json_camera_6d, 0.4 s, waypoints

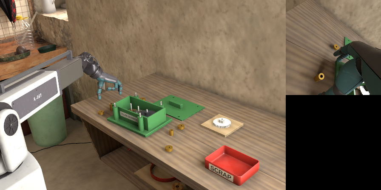R -160 -5 1593, 7 90 43, 87 -26 41, 93, tips 15 -9 122, 22 103 119, 5 97 123, -8 31 78, -18 32 70. Base. Camera 743, -7 -90 -42
{"arm": {"position": [-0.160, -0.005, 1.593], "rotation": [-0.482, -0.343, 0.806, 0.873, -0.265, 0.410], "gripper": 0.093, "thumb": [0.015, -0.009, 0.122], "index": [0.022, 0.103, 0.119], "middle": [0.005, 0.097, 0.123], "ring": [-0.008, 0.031, 0.078], "little": [-0.018, 0.032, 0.070]}, "base": [0.000, 0.000, 0.000]}

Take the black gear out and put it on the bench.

{"arm": {"position": [-0.159, -0.012, 1.588], "rotation": [-0.482, -0.343, 0.806, 0.873, -0.265, 0.410], "gripper": 0.089, "thumb": [0.015, -0.004, 0.122], "index": [0.024, 0.099, 0.121], "middle": [0.006, 0.096, 0.123], "ring": [-0.008, 0.031, 0.077], "little": [-0.017, 0.032, 0.070]}, "base": [0.000, 0.000, 0.000]}
